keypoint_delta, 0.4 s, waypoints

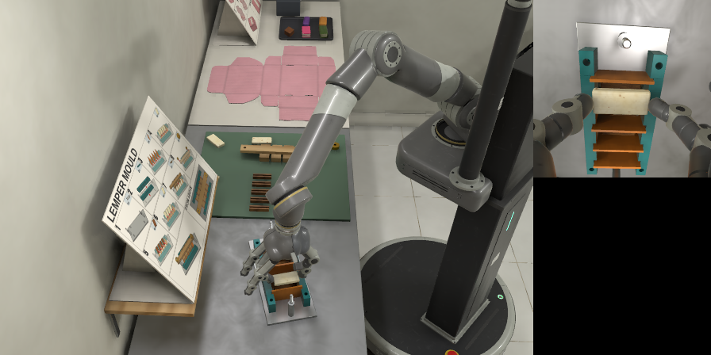R 27 1178 913, -2 100 -1, -98 -2 -20, 61, tips 0 -45 175, 30 101 173, 0 40 178, -30 101 173. Base. Camera 1269, -1 68 74, 100 2 0

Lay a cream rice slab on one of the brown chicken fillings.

R498520500486500497514500503t500505500i500500500m500494499r500500500 B500500500
